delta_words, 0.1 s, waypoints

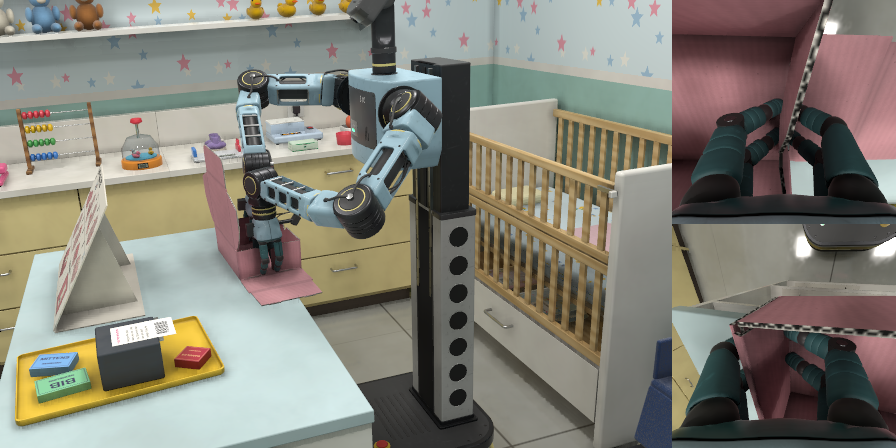R -255 634 1796, -11 97 24, 33 26 -91, 10, tips 18 -19 133, 19 7 128, -19 9 129, -19 -18 131. L -201 644 1577, 0 100 -1, 39 -1 -92, 0, tips 18 5 130, 19 -7 130, -19 -7 130, -19 5 130. Base. Camera 1481, -2 32 95, 100 5 0

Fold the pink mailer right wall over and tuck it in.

R left 2 tipnear 1 tipright 1 open 32t500490498i500522503m500521502r500489500 L left 1 down 9 away 1 tipaway 0t501472481i500539468m500537469r500461466 B500500500
